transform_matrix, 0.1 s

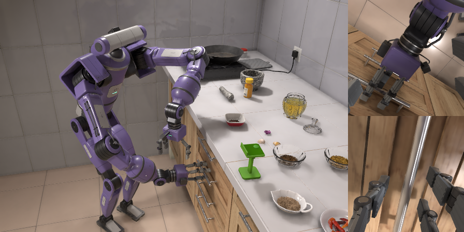R 634 103 685, 60 80 -5, 3 4 100, 52. L 540 -31 831, 1 3 -100, -99 -16 -1, 126. Camera 1377 -1046 1751, -56 68 -47, 77 64 0
right matrix: -0.801 0.030 0.598 0.634 0.599 0.038 0.800 0.103 0.001 0.999 -0.049 0.685; gripper: 0.052
left matrix: 0.157 -0.988 0.006 0.540 -0.987 -0.157 0.026 -0.031 -0.025 -0.010 -1.000 0.831; gripper: 0.126

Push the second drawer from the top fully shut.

right matrix: -0.801 0.031 0.598 0.624 0.599 0.040 0.800 0.089 0.001 0.999 -0.051 0.686; gripper: 0.060
left matrix: 0.157 -0.988 0.005 0.540 -0.987 -0.157 0.027 -0.031 -0.026 -0.009 -1.000 0.831
